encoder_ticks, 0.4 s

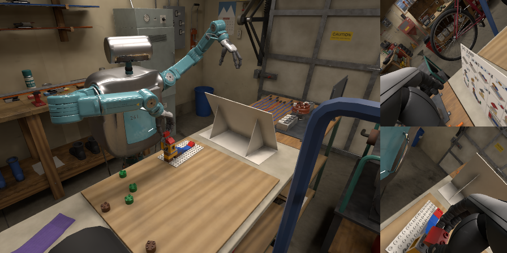R joints 116 36 -99 121 113 -48 -16, 356 -21 170, -1 0 -100, -8 100 0, 25, tips 15 26 124, 23 66 125, 7 66 125. L joints 40 108 12 99 109 -94 12, 347 478 407, 0 0 -100, -100 0 0, 96, tips 15 12 123, 21 -106 124, 4 -106 125. Torso joints 294. Base. Camera 1058 -605 657, -61 65 -45, 73 68 1
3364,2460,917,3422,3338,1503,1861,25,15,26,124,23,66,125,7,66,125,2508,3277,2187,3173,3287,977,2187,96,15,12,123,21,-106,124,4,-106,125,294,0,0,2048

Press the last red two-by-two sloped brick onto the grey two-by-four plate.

3337,2461,904,3423,3315,1517,1850,11,18,61,109,22,48,119,5,50,118,2508,3277,2187,3173,3287,977,2188,96,15,12,123,21,-106,124,4,-106,125,294,0,0,2048
